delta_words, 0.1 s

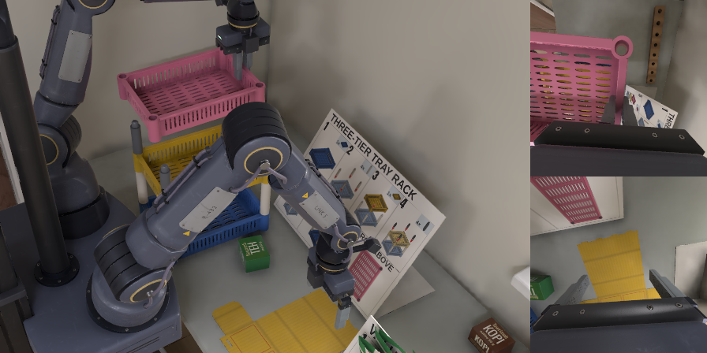R 171 1131 880, 0 100 0, 42 0 -91, 110. L -19 859 1315, 0 100 0, 87 0 50, 10. Base. Camera 1238, 3 67 75, 100 -4 0

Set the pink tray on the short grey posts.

R right 0 L right 19 down 5 near 40 cw 1 close 10 B500500500
